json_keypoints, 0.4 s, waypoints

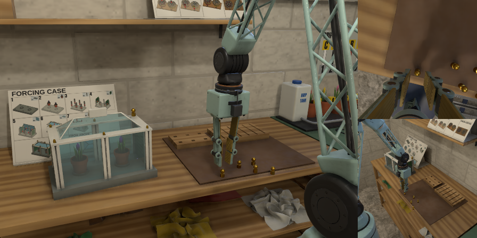R 416 -265 83, 1 1 -100, -56 -83 -1, 32. Camera 74 658 550, 47 -83 -32, -87 -49 1
{"arm": {"points": [414.5, -266.8, 203.1, 430.2, -244.0, 83.5, 400.9, -287.0, 82.8]}}

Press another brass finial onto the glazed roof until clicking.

{"arm": {"points": [415.9, -265.6, 196.9, 430.4, -243.8, 77.0, 401.1, -286.8, 76.9]}}
